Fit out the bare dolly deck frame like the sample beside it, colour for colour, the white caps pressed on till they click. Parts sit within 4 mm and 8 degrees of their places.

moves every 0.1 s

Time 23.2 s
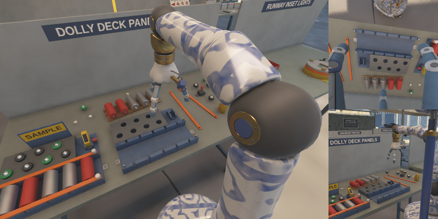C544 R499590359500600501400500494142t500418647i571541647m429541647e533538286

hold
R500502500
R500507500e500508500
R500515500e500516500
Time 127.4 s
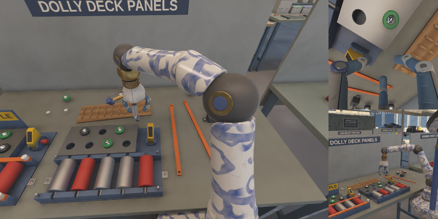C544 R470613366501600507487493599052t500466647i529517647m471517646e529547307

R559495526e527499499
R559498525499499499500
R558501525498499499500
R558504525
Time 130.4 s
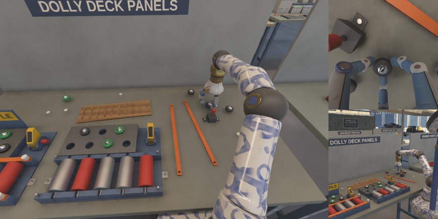C544 R559636405500600499481501598037t500472647i521512647m476513647e564568325

Rt500517493i481490489m519489490
Rt500518492i479488488m521488489
Rt500517493i480488489
hold
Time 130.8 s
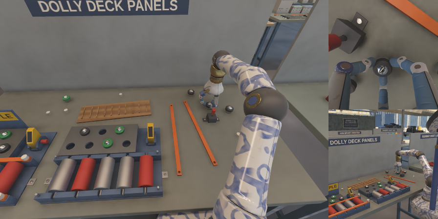C544 R559636405500600499481501598033t500475646i520511646m478513646e564568325

hold
hold
R500499499
hold
hold
R500499500
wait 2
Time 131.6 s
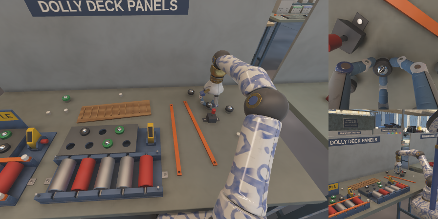C544 R559636405500600499481501598033t500475646i520511646m478513646e564568324

R500490500
R499480499
R492473495500498500500e497493495
R483469490500495500500
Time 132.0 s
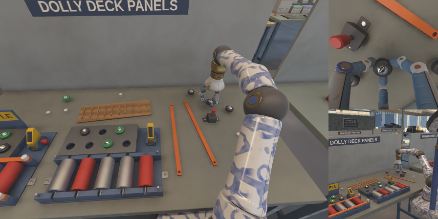C544 R557629404500600499480501598033t500475646i520511646m478513646e563566323

R469469480500492500500
R455471471500489500500
R449473467500487500500
R448475467500487500500
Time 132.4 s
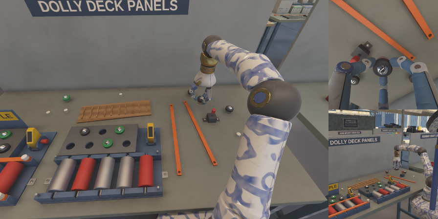C544 R540616393501600500465500594033t500475646i520511646m478513646e557555314

R447478466499487501500e485480477
R446479466499486501500e485484480
R447482466499486501500e484485481
R446484466499487501500e483487483
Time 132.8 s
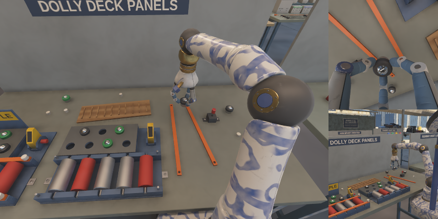C544 R520608380501600500449500586033t500475646i520511646m478513646e550546304

R447488466500487501500e483490485
R447491466500487500500e484492488
R447495466499487500500
R447500467499486501500i481489490m520487489
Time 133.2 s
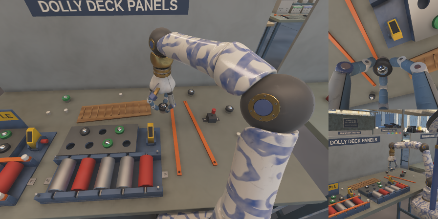C544 R494604363501600500431501573033t500475646i520511646m478513646e543543298

R447506467499486501500
R447512466499487501500
R448520467500487501500
R451527468500488501500
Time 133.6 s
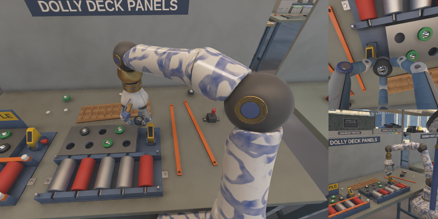C544 R471610348501600500418501557033t500475646i520511646m478513646e535543299

R463529476500491501500
R477528485500494501500
R490519493500497501500e497506511
R497510499e501504508
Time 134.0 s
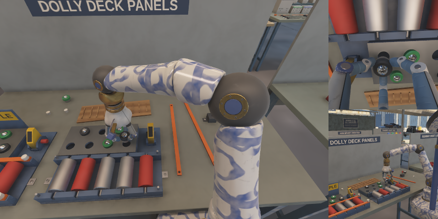C544 R460621341501600500413500549033t500475646i520511646m478513646e531545304

Re501501503
hold
hold
R500506500500500499500
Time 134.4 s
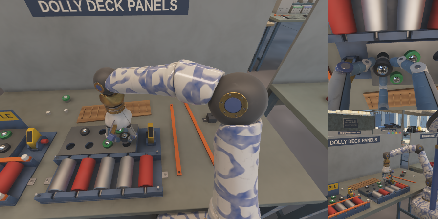C544 R460622341500600500413500549033t500475646i520511646m478513646e531546304

R499512499500500497500
R499513499
R500511499
R501509500
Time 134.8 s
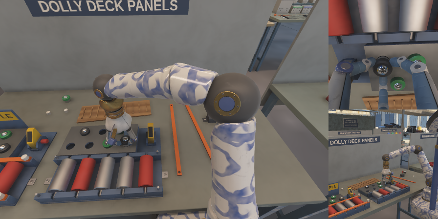C544 R460627341503600500413502549033t500475646i520511646m478513646e530547307

R500507500
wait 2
R500499500
hold
R500500500t500513495i486491493m515489492
Rt500504498i495497498m505496498
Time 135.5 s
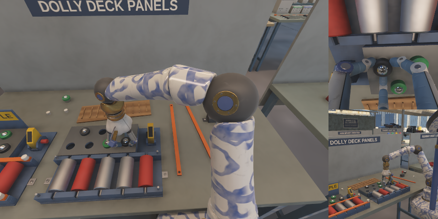C544 R460630341503600500413502549034t500475646i520511646m478513646e529547307

R500501500t500499500i501500500m500501500
Rt500499500i501501500m499501500
R500499500t500499500i501501500m499501500
R501494500t500498500i501501500m498501500
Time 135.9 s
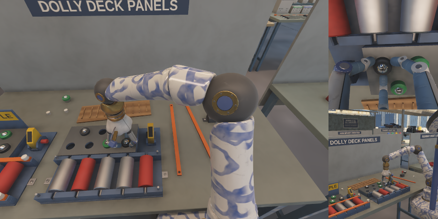C544 R460630341503600500413502549038t500472646i522513646m476515646e529547307

R501490500t500494500i506503500m495502500
R500488500t500493500i508505500m494503500
R499489500i507504500
R500494500t500497500
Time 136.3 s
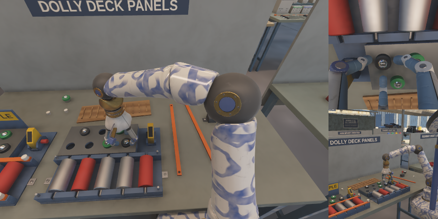C544 R460625341503600500413502549052t500466646i529517646m470517646e530547306

Ri502501500
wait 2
Rt500497501i503502501m497501501
Rt500486504i512507504m488507504
Rt500470504i526515504m474515504
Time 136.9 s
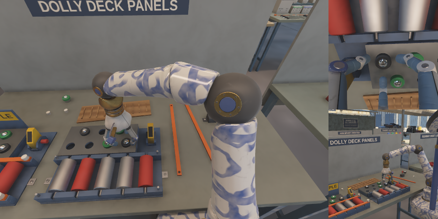C544 R460625341503600500413502549064t500459648i535520648m465520648e530546306

Rt500464500i533519499m468518500
Rt500471496i528516496m472516496
Rt500483496
Rt500492498
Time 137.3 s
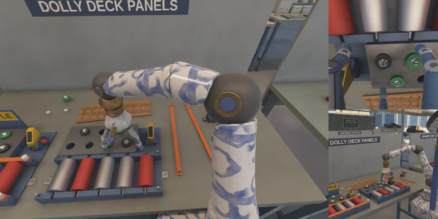C544 R460625341503600500413502549142t500421647i569540647m432539647e530546306

hold
hold
hold
R504496501500499500500t500509500i495497500m505497500
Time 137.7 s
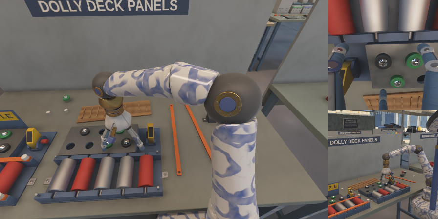C544 R460625341503600500413502549142t500418647i571541647m429541646e530546306

R509493503500497500500t500513500i490494500m510494500
R516490507500495500500t500511500i490494500m510494500
R522489510500493500500t500508500i491495500m510495500
R526488511500491501500t500506500i490495500m510495500
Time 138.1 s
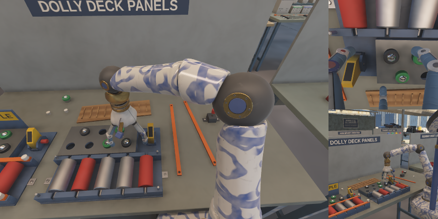C544 R466621344503600500409502542120t500432647i559534647m441534647e534545303

R527488511500491501500t500505500i490495500m510494500
R526488510499492500500t500505500i491495500m510494500
R526489511499492499500t500506500i491494500m510494500e514499495
R526492511500491500500t500507500i490494500m510494500e515499496
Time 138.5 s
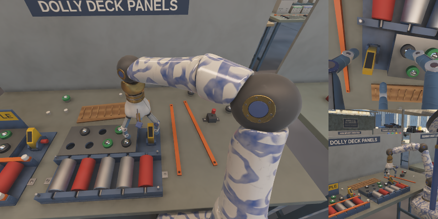C544 R476617348502600500405502531100t500438647i549529647m452528647e540543299

R527494511500491500500t500508499i490494499m510494497
R526497510500491500500t500509499i490494494m510494493
R526500511500492500500t500509499i490494490m510494489
R526502511500492500500t500508500i489494487m511494489
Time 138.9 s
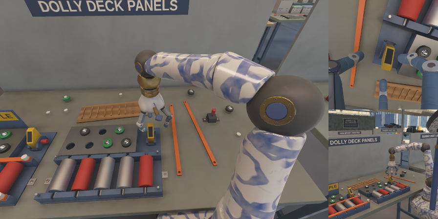C544 R488615353501600500402501518072t500449646i536521643m465520642e546542297

R526505511500491500500t500511495i490494491m509495493
R526510511500491500500t500512491i496498496m504498497
R526514510500492500500t500511489i497498499m502499499
R526517510500492500500t500512491i498499499m502499499
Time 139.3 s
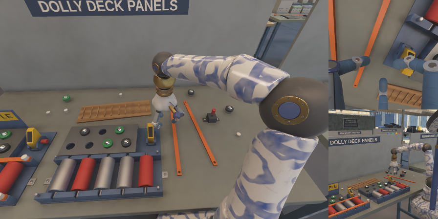C544 R499618358501600500400501505048t500463639i526515633m475515633e552543297

R524519510500492500500t500507499i496498498m504497498
R518521508500494500500t500505501i488493494m513493494
R511521504500496500500t500495502i500500501m500500501
R505519501t500499497m497502502e508506507
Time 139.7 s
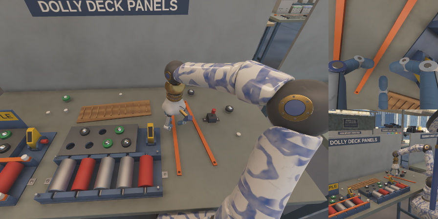C544 R508627361500600500400500495031t500472636i518511629m482510630e557546300

R502516501t500504496i503502502m496502502
R500509500t500504498i502501501m497502501
hold
hold
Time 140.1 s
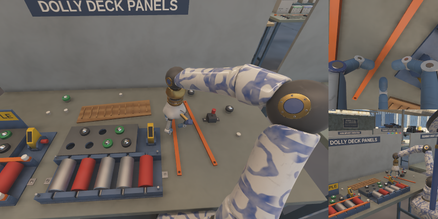C544 R509632362500600500400500494037t500473633i523513632m477513633e559547302

hold
R500506500
R500512499
R500516499
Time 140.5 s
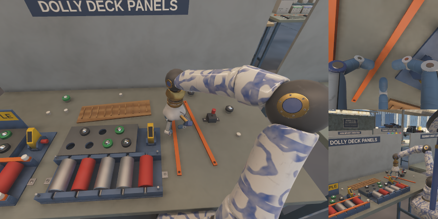C544 R509635361500600500400500494038t500473633i523513633m476514633e559548302

R501517500
R501515500
R500511500
hold
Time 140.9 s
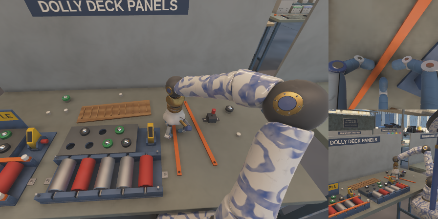C544 R509641362500600500400500494038t500473633i523513633m476514633e559549305

R500501500
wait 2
R500500500
R500502500
R500505500
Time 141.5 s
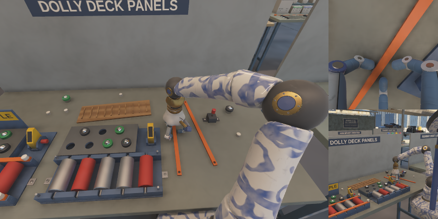C544 R509642362500600500400500494038t500473633i523513633m476514633e559550305

R500506499
R500505499
R500504500
R500499500
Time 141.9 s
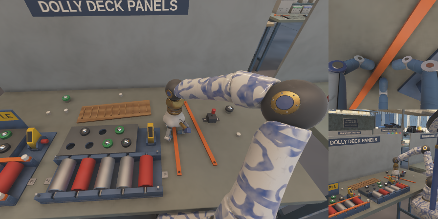C544 R509644362501600500400501494038t500473633i523513632m476514632e559550306

R500499500
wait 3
Rm501499500
Rt500506500i496497500m504497500
Rt500511500i491495500m509495500
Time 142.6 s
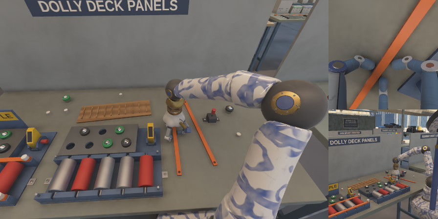C544 R509643361500600500400500494036t500474633i522513633m477513633e559550306

R500501500t500511500i489494500m511494500
Rt500501500i495498500m505497500
Rt500497498i500499498m500500498
Rt500500497i499497496m501498496
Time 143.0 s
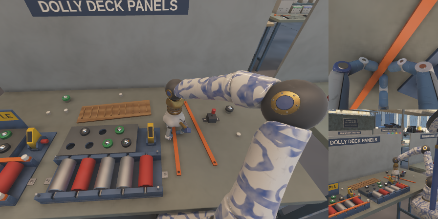C544 R509644361501600500400501494022t500480633i515510633m485510633e559550306

Rt500503497i498497496m502497496
Rt500503498i497498497m503498497
Rt500505498i495497497m505497498
Ri496497498
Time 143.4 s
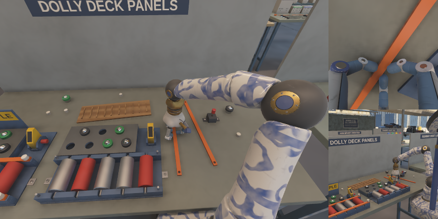C544 R509644361500600500400500494019t500480631i514509630m486509630e559550306

R500500500m503497499
R500501500t500506498i497496499m502496499
hold
Ri498496499
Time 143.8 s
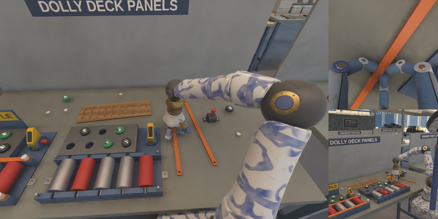C544 R509644362500600500400500494016t500480632i511509630m489509630e559550306

hold
hold
R500489500
R500478500i500495499m501495499
R497469498501502500500
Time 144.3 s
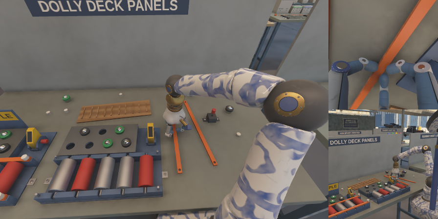C544 R509639361500600500400500494016t500480632i511509630m489509630e559549304

R493463497501506500500i498496498m502497498
R486461493500510500500
R480463490500514501500
R476468488500517501500
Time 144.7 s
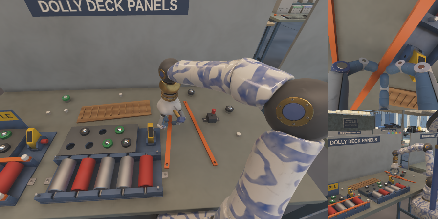C544 R503623358500600501400500508016t500481632i511509630m489509630e553543295

R476474486500518500500
R475480486501518500500
R475484487501518500500e486495492
R475489487500518501500
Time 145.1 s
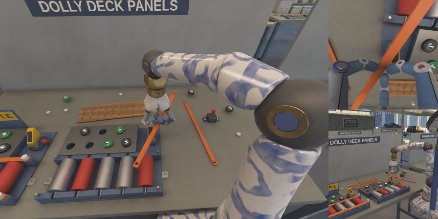C544 R491613352500600503408499538016t500481632i511509630m489509630e545540290

R475493487500518501500
R475495486501518501500
R474497487501517501500
R475499487501517501500
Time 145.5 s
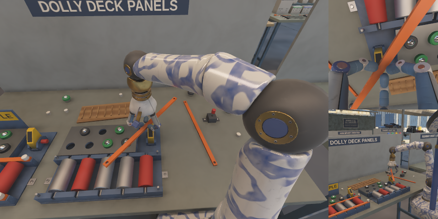C544 R480612346500600504421497561016t500481632i511509630m489509630e539538288

R475501487500518501500
R475503486500518501500
R475504487501518501500
R474506486501518501500
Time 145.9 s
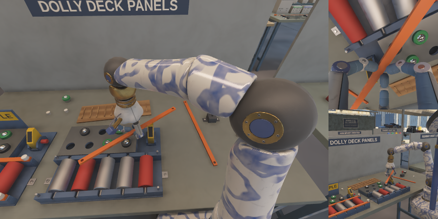C544 R469613340500600505441495580016t500481632i511509630m489509630e534539289

R475507486501518501500
R475508487501518501500
R475509487501518502500
R474511486500518502500
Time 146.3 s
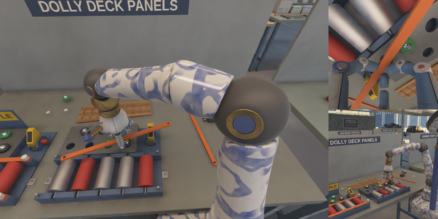C544 R458617334499600507465493593015t500481632i511509630m489509630e529540292

R475512486500518501500
R476512487501517501500
R478512488501515502500
R484510491501512502500
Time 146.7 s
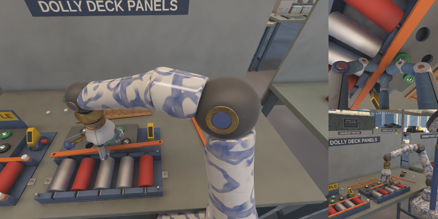C544 R448623328499600508489492599015t500481632i511509630m489509630e523542296

R490508495500508501500e494504507
R495505497t500505497m501495498
R499503499
hold
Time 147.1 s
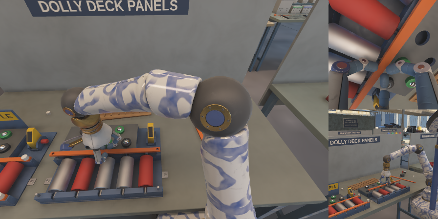C544 R446625327499600508493492599015t500481632i511509630m489509630e521543297

Rm502497498
hold
R500499500
hold
R500502501501500500500
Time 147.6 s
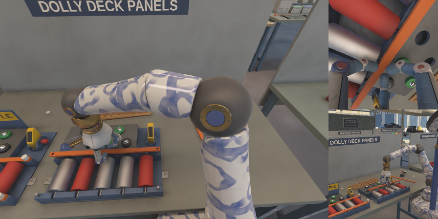C544 R446625327499600508493492599015t500481632i511509630m489509630e521543297

R500504501502500499500
R500505500
R500505499
R500505500
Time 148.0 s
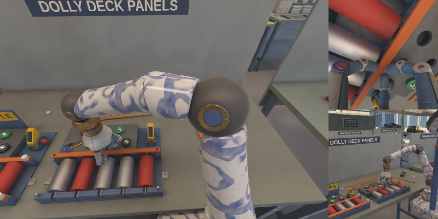C544 R446627328500600509493491599015t500481632i511509630m489509630e520544298

R500505500
R500505500
R500505500
R500499500
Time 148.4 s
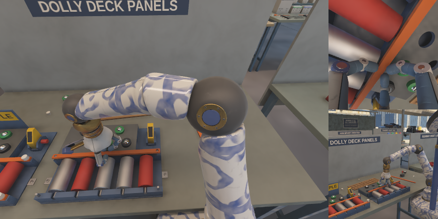C544 R445629328500600509493491599016t500481631i511510631m489510630e520544299

hold
hold
hold
hold
hold
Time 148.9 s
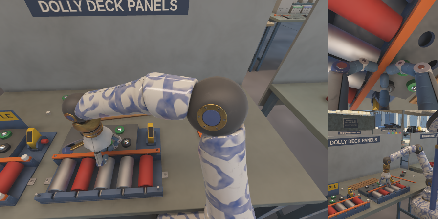C544 R446629328500600509493491599015t500481632i511509630m490509630e520544298

R500498501
R500496501
R501496500500501500500
R501496500
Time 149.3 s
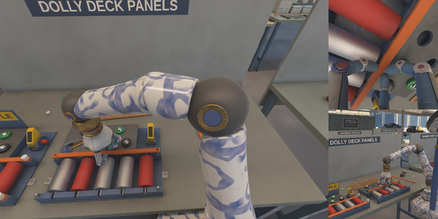C544 R446628328500600509494491599015t500481632i511509630m490509630e520544298

R500494500
R500493500
hold
R500498500
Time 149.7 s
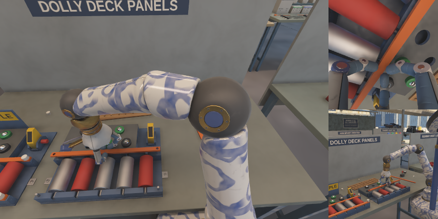C544 R446626328500600509494491599015t500481632i511509630m490509630e520543297

hold
hold
hold
R501501500499501501500
R501503500
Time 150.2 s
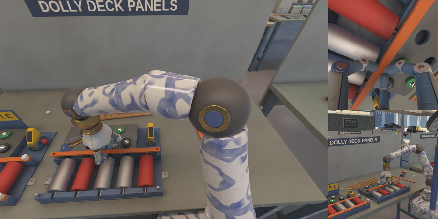C544 R446626328500600509495491599015t500481632i511509630m490509630e521543297

R501504500500500501500
R500505500
R500505500
R500505500
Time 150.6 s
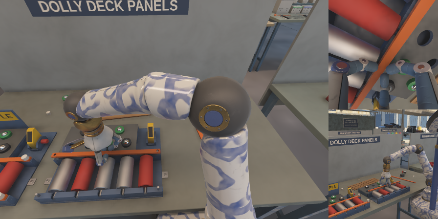C544 R446628328499600509495491599015t500481632i511509630m490509630e521543297

R500505500
R501505500
R500499500
hold
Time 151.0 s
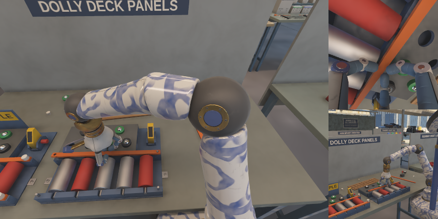C544 R446629328499600509495491599015t500481632i511509630m490509630e521544298

hold
hold
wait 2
R501498500
R501496500
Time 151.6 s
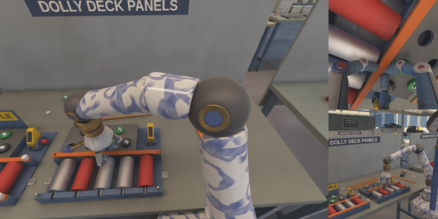C544 R446628328499600509495491599015t500481632i511509630m490509630e521543297

R500495500
R500495500
R500494500500500501500
R500493500
